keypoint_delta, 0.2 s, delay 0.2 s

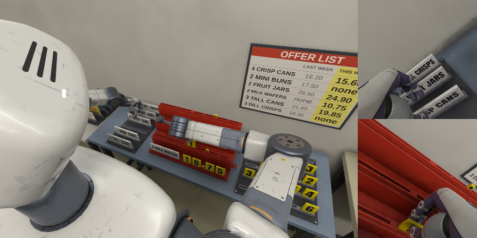R 7 639 559, -2 100 7, 51 -5 86, 3, tips 15 36 124, 24 53 126, 7 54 125, -10 42 59, -21 41 53. L -292 684 816, 1 100 4, -45 4 -89, 26, tips 15 -27 124, 24 -68 125, 6 -68 125, -10 -40 66, -21 -39 60. Base. Camera 1571, -5 67 74, 100 8 0

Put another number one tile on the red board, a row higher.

R499485495491501485509500515t500489499i500515499m500512500r500500502l500500501 L500500500498500496502500504t500500500i500499500m500500500r500500499l500500500
